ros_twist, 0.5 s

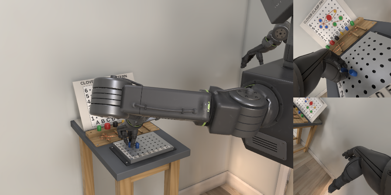R 388 -416 1033, 0 0 -100, 100 0 0, 81, tips 13 -10 103, 18 89 104, 3 90 105, -11 90 102, -24 88 86. L 526 181 816, 0 0 -100, -98 17 0, 11, tips 12 -26 104, 20 -48 106, 5 -50 105, -8 -36 47, -18 -35 43. Base. Camera -249 802 1378, 69 -63 -35, -67 -74 1

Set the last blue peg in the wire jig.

right_twist: {linear: {x: 0.000, y: 0.000, z: 0.000}, angular: {x: 0.00, y: 0.00, z: 0.00}}
right_gripper: {position: 0.081}
right_thumb: {thumb_x: 0.000, thumb_y: 0.000, thumb_z: 0.000}
right_index: {index_x: 0.000, index_y: 0.000, index_z: 0.000}
right_middle: {middle_x: 0.000, middle_y: 0.000, middle_z: 0.000}
right_ring: {ring_x: 0.000, ring_y: 0.000, ring_z: 0.000}
right_little: {little_x: 0.000, little_y: 0.000, little_z: 0.000}
left_twist: {linear: {x: 0.000, y: 0.000, z: 0.000}, angular: {x: 0.00, y: 0.00, z: 0.00}}
left_gripper: {position: 0.018}
left_thumb: {thumb_x: 0.002, thumb_y: 0.000, thumb_z: 0.000}
left_index: {index_x: 0.000, index_y: -0.013, index_z: -0.002}
left_middle: {middle_x: 0.000, middle_y: -0.003, middle_z: 0.000}
left_ring: {ring_x: 0.000, ring_y: 0.001, ring_z: 0.008}
left_little: {little_x: 0.001, little_y: 0.005, little_z: 0.009}
cmd_vel: {linear: {x: 0.000, y: 0.000}, angular: {z: 0.000}}
